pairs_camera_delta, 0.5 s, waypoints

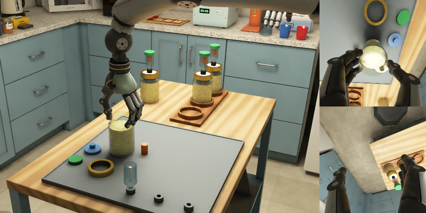R 467 -332 1471, -1 92 40, -67 29 -68, 126, tips 0 -75 145, 23 74 147, 0 74 147, -23 74 147. L -115 33 1140, -1 92 40, -91 -18 38, 63, tips 0 42 145, 23 -32 147, 0 -39 147, -23 -32 147. Base. Camera 615, 1 -92 -40

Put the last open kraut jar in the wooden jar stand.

R: position x=+0 y=+0 z=+0 | L: position x=+0 y=-11 z=-4 grip=-18 thumb thumb_x=+0 thumb_y=-27 thumb_z=-6 index index_x=+0 index_y=+14 index_z=-3 middle middle_x=+0 middle_y=+15 middle_z=-2 ring ring_x=+0 ring_y=+14 ring_z=-3 | base forward=+0 left=+0 turn_left=+0.0
